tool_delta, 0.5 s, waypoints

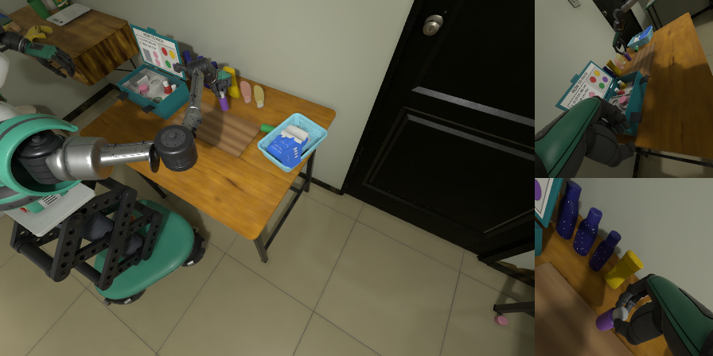R -243 684 831, 0 100 1, 29 -1 96, 14, tips 15 32 124, 24 61 125, 6 61 125, -10 43 56, -22 42 51. L -896 606 916, 17 99 1, -99 17 -2, 22, tips 15 -29 125, 21 -65 125, 4 -65 126, -13 -66 122, -28 -68 109. Base. Camera 1528, -6 86 51, 100 7 0

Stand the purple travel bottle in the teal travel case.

R689475444500500474486t501517494i498491497m500492496r500500500l500500500 L500500500500500500501t500500500m500500500r500500500l500500500 B500500500
